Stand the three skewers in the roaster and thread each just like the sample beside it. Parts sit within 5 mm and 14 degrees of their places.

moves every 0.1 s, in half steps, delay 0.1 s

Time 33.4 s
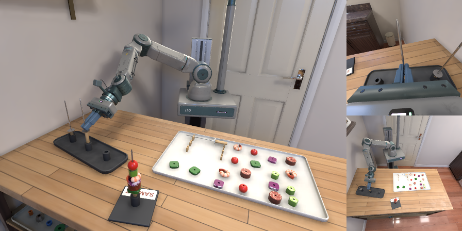C525 R418592408454550427416500554003e454529532

R502524500
R502526500
R500524500500500500500
R500520500
R500514500
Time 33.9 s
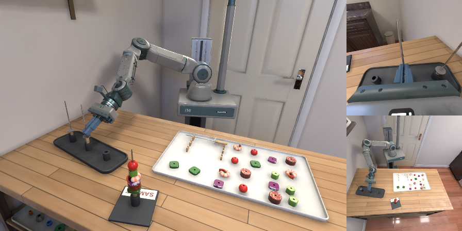C525 R418598408453550427416500554003e452534532

R500508500
R500504500
R500502500
hold
hold
R502500500500500500523
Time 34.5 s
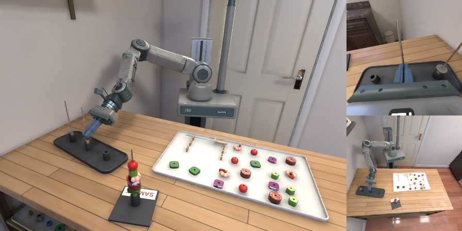C525 R418600408453550427416500554003e452536532

hold
hold
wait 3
R507498511e497502512
R521494522e497500525
R547490537
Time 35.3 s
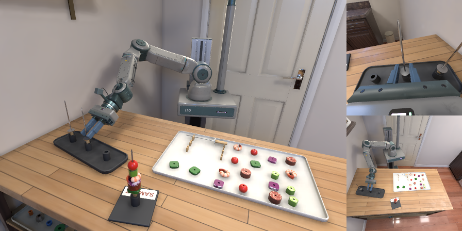C525 R419600409453550427416500554026e452536533

R574486541
R593488539503504494500
R598488530504510485500e513466506
R593494519507516477500
R580498514510520471500
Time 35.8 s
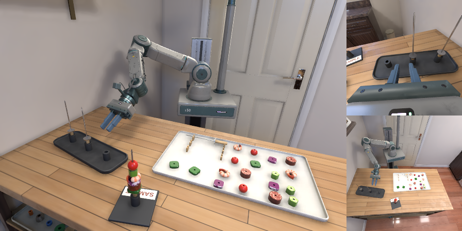C525 R437597418453553429417503556026e453531540

R574500511512522466500
R574500509512522464500e521466471
R574500509510522465500e515476474
R571500507512522466500e513480472
R573500505512522466500e512484470
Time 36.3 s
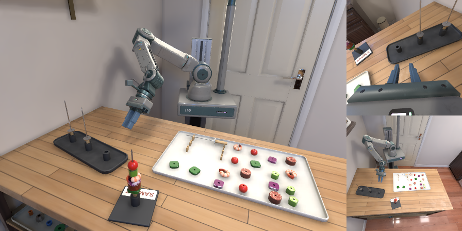C525 R458596422460573445435520573026e459520532

R573500505512522466503e511490472
R573500507510522467500e509496473
R573500507510522467500e507500473
R575502505512522466500e503504473
R575502505512522466500e503506473
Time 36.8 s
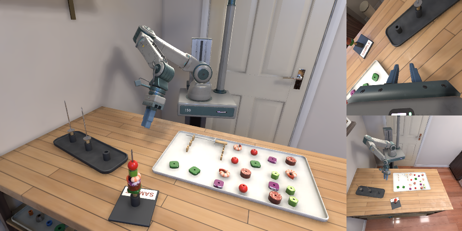C525 R475597423473586458455527585029e461519526

R577502507512522466500e501510474
R575502507510522465500
R575504505510522465500
R575504505510522467500
R577504505512520466500e497520474
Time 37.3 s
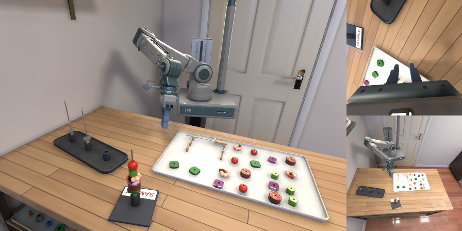C525 R494597425493595470481528594029e461521520

R577504505512522466500e495524476
R575506505512522466500e493526477
R577506503510522467500e495524478
R577506503510522467500e494528481
R575508505510522467500
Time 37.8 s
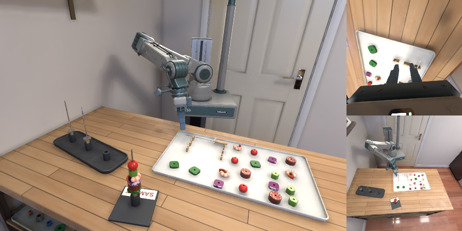C525 R516599427519596480509519598029e460528513

R575508505510522465500
R577508503510520467500
R579510502510520469500
R579512502509518473500e499528476
R565510504506512481500
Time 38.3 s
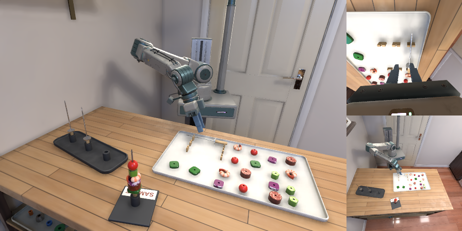C525 R535601428542589483531504595029e460534507

R542508501
R522504499500500496500
R508502501500500498500
hold
hold
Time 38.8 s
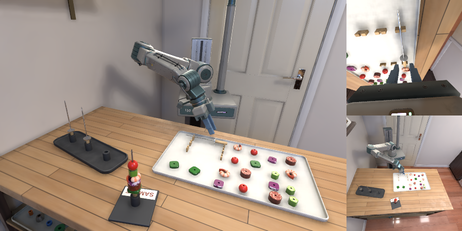C525 R543602428547586483535500594029e460536505

R500508500
R500516498500500500497
R500528500
R500536500
R500542500
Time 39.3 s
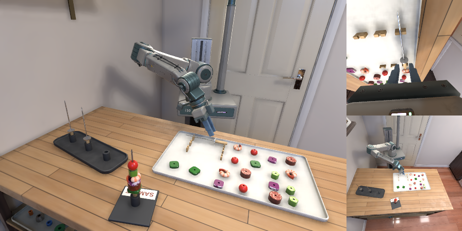C525 R543605428547586483535500594026e460537504

R500540500
R500532500e497518492
R500522500e497516494
R500512500
hold
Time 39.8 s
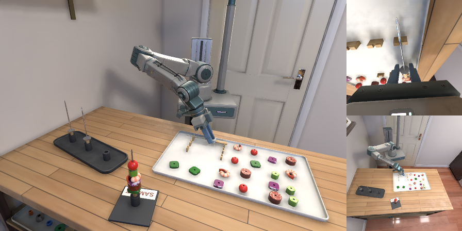C525 R543614428547586483535500594026e459541503

R500500500
R500500500500500500474
hold
hold
hold
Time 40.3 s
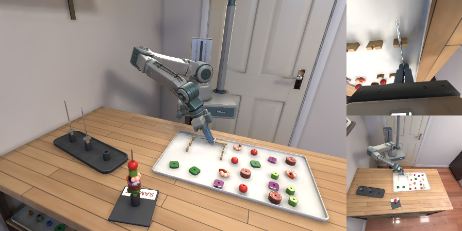C525 R543615428547586483535500594003e460541502

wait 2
R498488500
R494472499
R481446494
R466430488500498502500
R441428481501498506500e497482523
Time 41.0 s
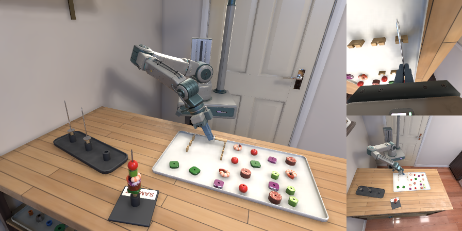C525 R542609428547586482535500594003e459539504

R422438475503498512500e500482516
R416454474507498521500e512468501
R420470476508496533500e526452485
R425480479507494539500
R425486479507494539500
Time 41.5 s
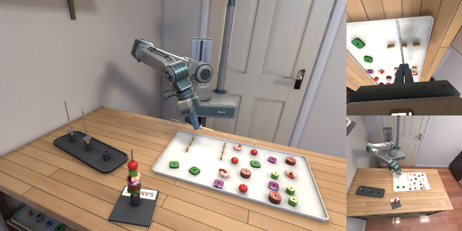C525 R524595422535593487532502595003e461531506

R421486478509494539500
R421490478509494541500
R421490478509494541500e535472472
R421490479509494539500e531480472
R421490478509494539500e531482470
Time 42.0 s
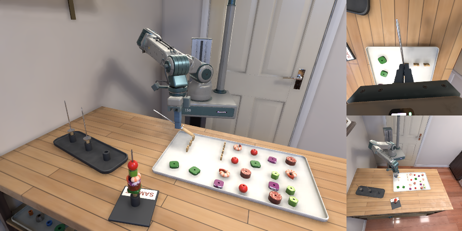C525 R504592416501600494526505597003e470521500

R421490478507494539500e531482470
R423492477507494541500e531488470
R421492478509494541500e529494470
R421492478509494539500e528498468
R421492478507494539500e525500471
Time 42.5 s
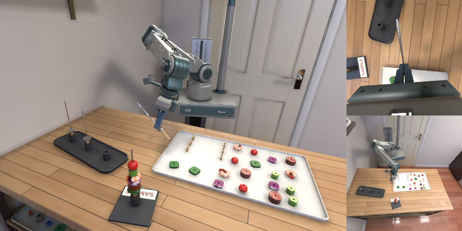C525 R484590410468595501519506598003e478518492

R423494477507494539500e523506471
R422496475509492539500e522510467
R422498475509492539500e520514467
R423498477507494541500e518516470
R425498477507494541500e516522468
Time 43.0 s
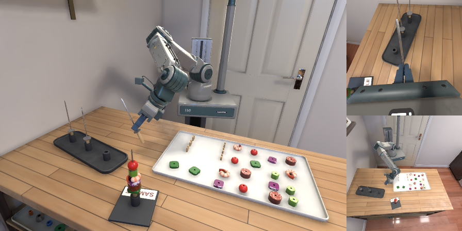C525 R464588404438578504511504599003e484519485

R424500475509494539500e514526468
R424504475508494535500e510532471
R426504475506494532500e507534473
R441506481504496520500e502530482
R460506487501498510500
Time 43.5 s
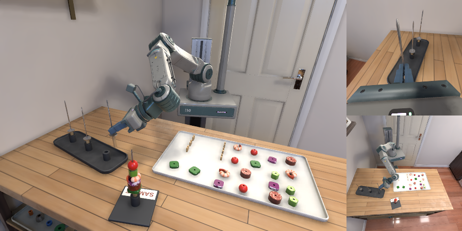C525 R445588398416554505506500600003e487526477

R481506494
hold
hold
hold
R500506500
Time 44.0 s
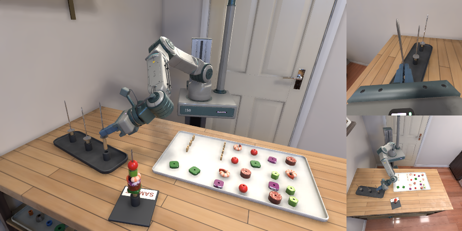C525 R439589396414550505505500600003e487529476

R500512500
R500514500
R500512500
R500514500
R500516500
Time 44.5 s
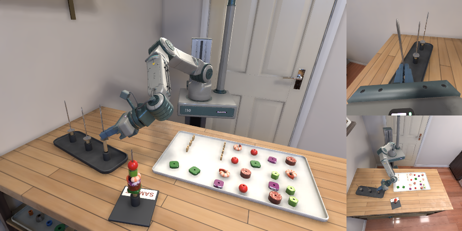C525 R439592396414550505505500600003e487531475

R500520500
R500522500
R500524500
R500524500
R500520500
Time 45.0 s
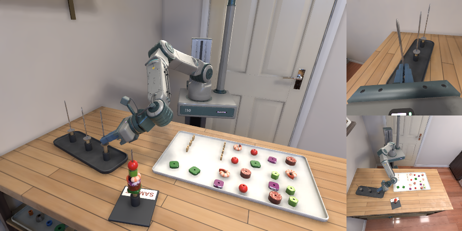C525 R439597396414550505505500600003e486533474

R502516500e494512499
R502510500
R500506500
hold
hold
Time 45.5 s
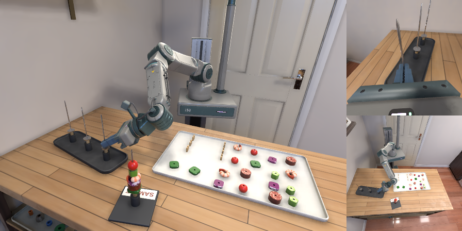C525 R439600396414550505505500600003e486535473

R500500500500498500523
hold
R500500500500500500500
hold
hold
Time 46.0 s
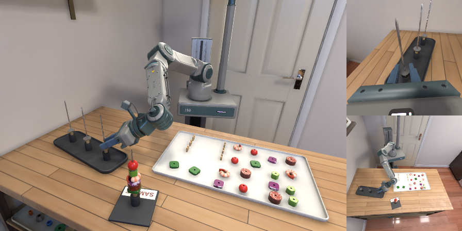C525 R439600396414550504505500600026e486535474

hold
hold
hold
hold
R512498501
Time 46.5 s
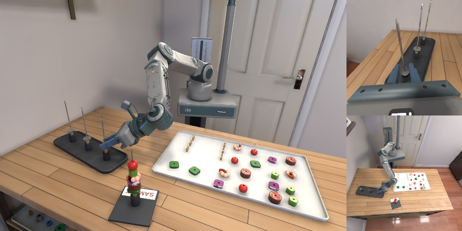C525 R439600396414550504505500600026e486535473

R528496499
R556494495
R580492492500500500504e525490487
R602496492501498494500e528490484
R612502490501496488507e528490484
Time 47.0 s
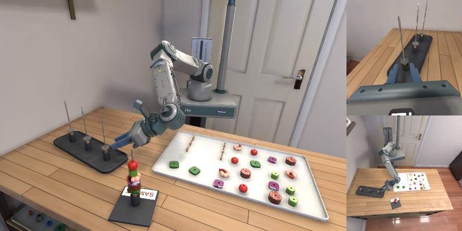C525 R452599395414551504505500600030e489533472

R617508488499494478500e523488491
R619512485500492468506e515490494
R619514485501490462500e510492497
R619516485499488462505e508494497
R613516486500490464500e507500495
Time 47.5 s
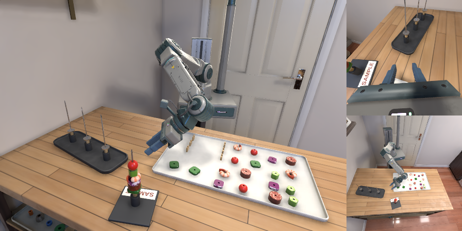C525 R482601392428570499497499600048e494530470

R599514488500492470500e509504493
R571510491500494480500e509504493
R546506494501496490500e509504493
R520502500
R506500499500500498503
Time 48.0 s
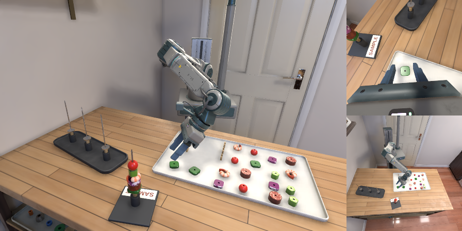C525 R501604390443582495491500600048e497531468

hold
hold
hold
hold
R500512502
R500524502500500500497
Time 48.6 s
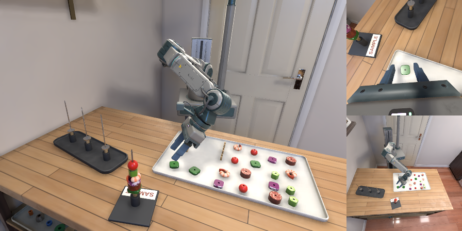C525 R502604390443582495491500600051e497531468

R500540500
R500546500500500500497
R500542500e499526490
R500532500500500500497e497522492
R500516500
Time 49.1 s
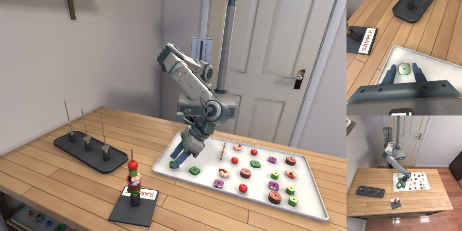C525 R502614390443582495492500600042e496536466

hold
hold
R500500500500500500497
R500500500500500500496
hold
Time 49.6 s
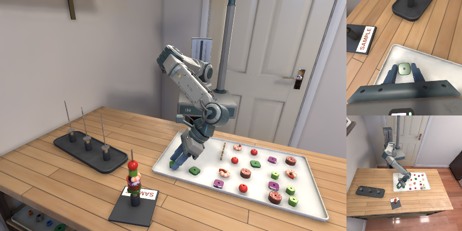C525 R502615390443582495492500600038e496536466

R500500500500500500497
hold
hold
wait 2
R498486500
R496470502
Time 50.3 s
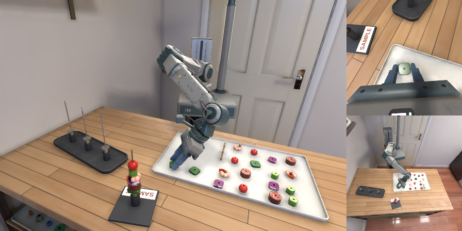C525 R502615390443582495492500600035e496536466

R485444510
R470426518e480456533
R445418531e466450549
R428424541500498500500e455448562
R413434549500494500500e448446573
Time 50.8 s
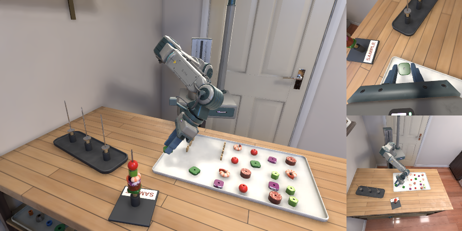C525 R492597395443582495491500600035e490525476

R408446552500488500500e447452579
R404456552500486500500e448458585
R402462552500486500500e452464584
R402464552500486500500e456468584
R399466551502486500500e460474584
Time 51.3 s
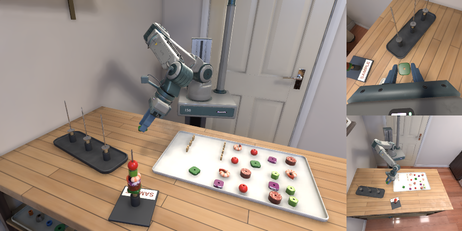C525 R467586408444582488480500598035e477514497

R399466549500486500500e466480581
R397466547500486500500e469486578
R394466543500486502500e471492574
R394466539500486500500e472498568
R394466535500486500500e475504561
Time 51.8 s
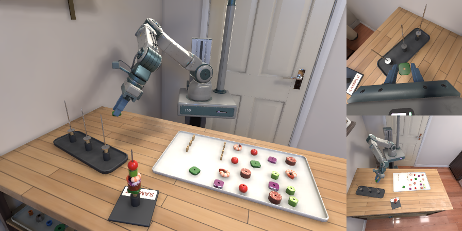C525 R444578418445582482469500595035e470511513

R393466533500486500500e476510553
R391466530500486500500e475516545
R390466526500486500500e476520535
R396470521500488502500e478524521
R409474515500492502500e483524510
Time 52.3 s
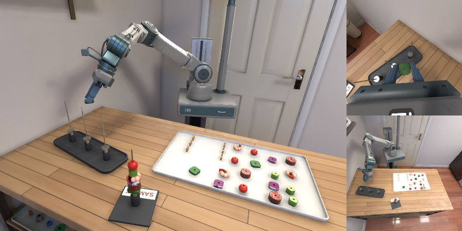C525 R416570426449582476457500590035e464514525

R434480506
R458486503498498500500
R480492500
hold
R500500500
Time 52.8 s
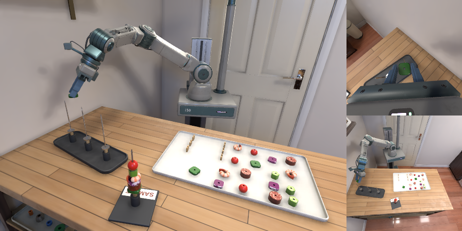C525 R403566427449582474454500589035e461518526

hold
R500500500
R489500495
R478502489
R470502484
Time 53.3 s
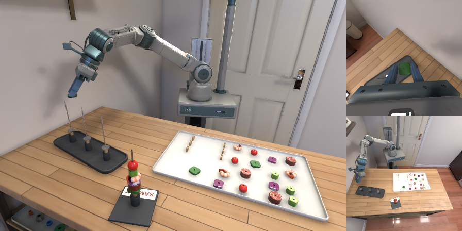C525 R402566427449582474455500589035e461518526

R468502484
R476504487
R487508494
R496510497
R500514500
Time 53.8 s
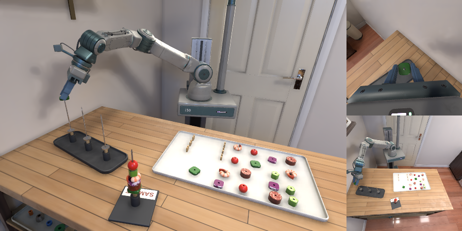C525 R396567423449582474455500589035e460523520

R500524500
R500536500e490518503
R500550500e488522503
R500560500e486524504
R500566500e486524504
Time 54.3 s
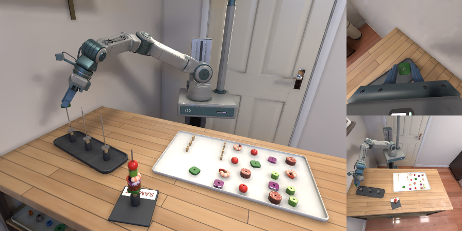C525 R396576423449582474455500589035e459526520

R500570502
R500570500
R500566500
R500562500
R500552500e490526499
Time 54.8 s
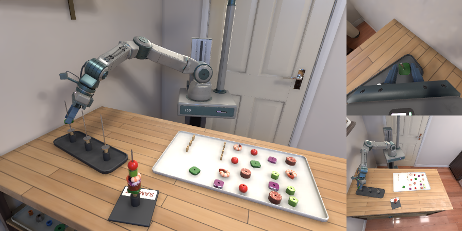C525 R396593423449582474455500589035e456532521

R500538500
R500526500
hold
hold
hold
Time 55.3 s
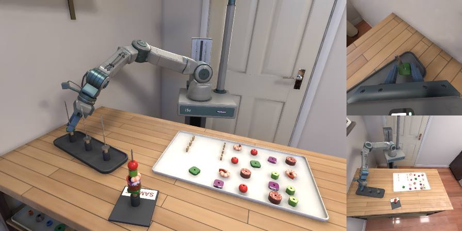C525 R396601423449582474455500589035e454536520

R500500502502500500514
hold
hold
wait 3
R513498504
R529496508
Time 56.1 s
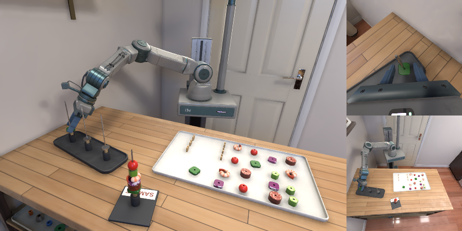C525 R396601423449582474455500589049e454536520

R556492509e507472521
R579490506e511464521
R602492497500496500500e514462514
R613494486500492500500e515464506
R618500475500482500500e514472498
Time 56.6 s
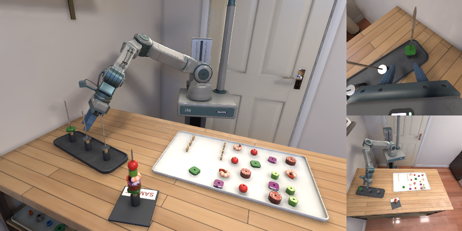C525 R414599425449582473453500588049e456528524

R617502468500472500500e511478495
R616504464500466498500e509484493
R616502460500464498500e508490487
R616504458500462500500e508496481
R616504458500462500500e507498477
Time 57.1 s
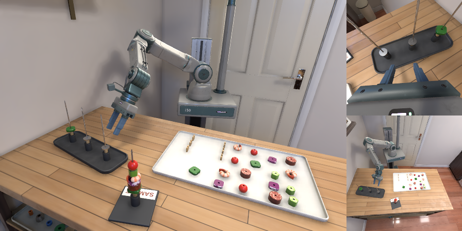C525 R444599416458582461432500573049e459523523

R616504460500462500500e507500473
R618504459500462498500e508502469
R618506459502460498500e510506465
R618504459500460500500e511506460
R616504460500462500500e513506458
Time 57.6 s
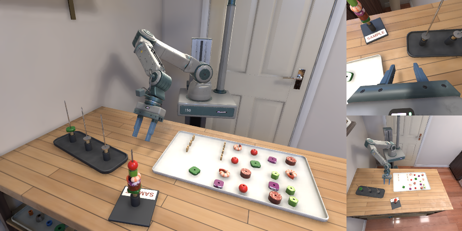C525 R477601405475582448410500543049e462523513

R616504460500462500500e514510454
R618504461500462500500e514514452
R618504461500462500500e516516450
R618502461500462498500e521516445
R616504462500462498500e523518445
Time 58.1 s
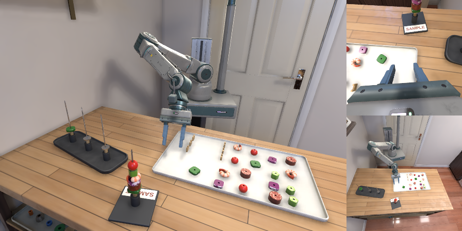C525 R507602396493582443401500511049e467526500

R616504462500462500500e527518442
R616504464500462500500e531522440
R618502463500462500500e533524440
R618504463500462500497e537528437
R616504464500462500500e543528436
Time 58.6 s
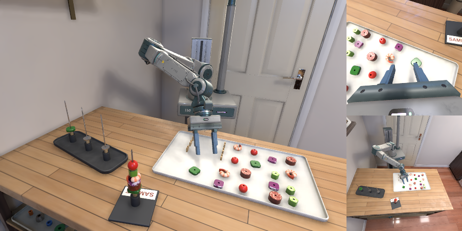C525 R537603387512582444402500478046e475532485

R614504464500464498500e545530438
R607502467500470498500e549526442
R595502472500480500500e550522448
R570502479498488500500
R545500486
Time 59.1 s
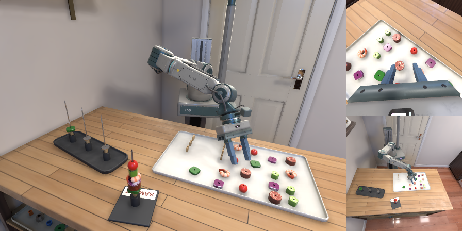C525 R561603380524582449410500457046e485537473

R517500494
hold
hold
hold
hold
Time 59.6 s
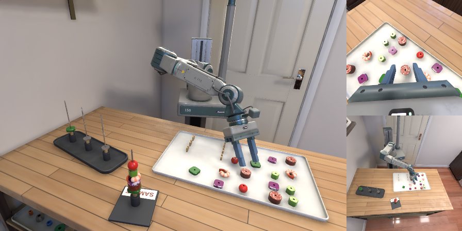C525 R564604378525582448410500456046e489538470

hold
R500510500
R500524500500500500497
R500540500
R498546500
R500542500500500500497e499524492
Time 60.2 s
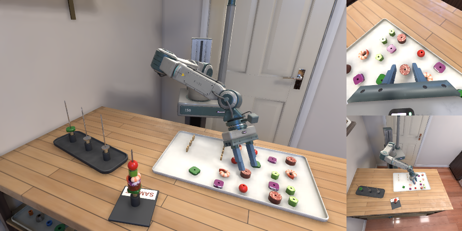C525 R564609378525582448410500456043e489540469

R500532500e499520494
R500516500e500512496
hold
R500500502
R500502500500500500497
